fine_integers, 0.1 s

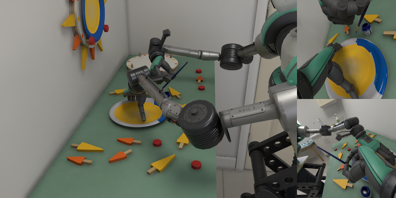R 460 -198 118, -73 47 -49, 48 87 11, 0, tips 18 38 106, 19 54 108, 7 45 62, -10 43 56, -22 42 51. L 576 -131 13, 0 0 -100, -39 92 0, 96, tips 15 37 106, 21 -130 107, 4 -130 108, -13 -131 105, -31 -125 83. Base. Camera 331 878 603, 18 -87 -46, -98 -19 -3
46044,-19772,11804,-4635,-20615,-4212,0,1773,3829,10611,1893,5364,10808,669,4520,6237,-978,4286,5618,-2219,4153,5094,57641,-13109,1273,6195,-30772,7,9600,1516,3699,10562,2103,-12974,10704,365,-13017,10840,-1265,-13106,10466,-3087,-12515,8324,0,0,0

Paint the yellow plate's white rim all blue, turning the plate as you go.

46569,-20504,13210,-5357,-18993,-5482,0,1979,5912,9483,2587,2957,8102,667,4523,6231,-985,4300,5603,-2194,4154,5089,57658,-13218,1224,8852,-30109,13,9600,1505,3679,10581,2096,-12945,10696,364,-13010,10833,-1259,-13076,10499,-3112,-12536,8295,-4,-2,-1
